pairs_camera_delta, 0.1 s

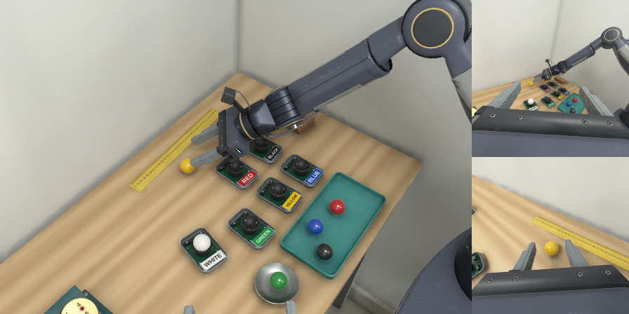R -84 -14 996, -82 39 41, -3 -76 65, 54. L 5 189 538, -1 -71 71, 100 -7 -5, 110. Camera 812, 2 -66 -75

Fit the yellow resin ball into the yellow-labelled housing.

R: position x=-8 y=+10 z=+10 rotation rx=+0.0 ry=+0.2 rz=-0.2 | L: position x=+0 y=+0 z=+0 rotation rx=+0.0 ry=-0.1 rz=+0.0
